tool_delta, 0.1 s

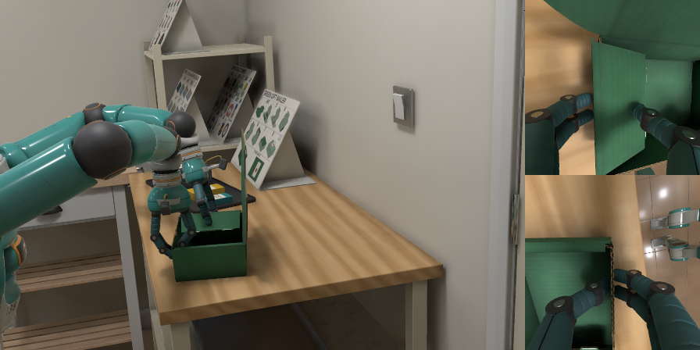R -221 485 1286, 0 100 0, -100 0 -10, 0, tips 0 -8 144, 12 6 146, -12 6 146. L -158 474 1452, 24 94 -25, -1 -25 -97, 46, tips 0 32 145, 12 -31 146, -12 -31 146. Base. Camera 539, -2 25 97, 100 6 0

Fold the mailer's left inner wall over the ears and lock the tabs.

R501501503500500500500t500520489i500483491m500486494 L498498514514500500490t500495499i500505500m500504499 B500500500
